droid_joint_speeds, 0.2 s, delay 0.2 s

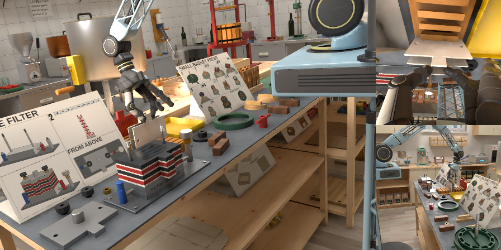R joints -6 50 2 89 4 61 102, 705 105 147, -34 4 -94, -12 -99 0, 25, tips 0 -26 175, 30 109 170, 0 23 177, -30 108 170. Torso joints 659. Base. Camera -110 1036 472, 54 -79 -30, -84 -52 -13

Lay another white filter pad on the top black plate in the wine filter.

[0.00, -0.01, 0.00, 0.00, 0.00, 0.01, 0.00, 0.93, 0.000, 0.000, 0.000, 0.000, 0.000, 0.000, 0.000, 0.000, 0.000, 0.000, 0.007, -0.002, 0.000, 0.000, 0.000, 0.00]
